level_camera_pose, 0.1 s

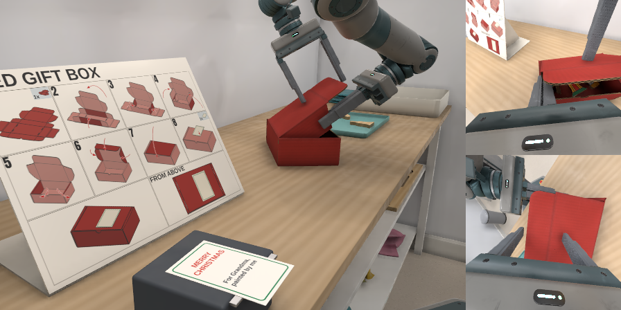R 233 140 1074, 48 86 -19, -87 48 -2, 103. L 220 206 964, -79 61 -3, -6 -2 100, 2. Base. Camera 315, 0 29 96, 100 0 0
R558535519548586481413548498103 L555552491421561497494498600002 B500500500

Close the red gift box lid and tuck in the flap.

R558535519548585481413549498104 L555551491420560497494498600018
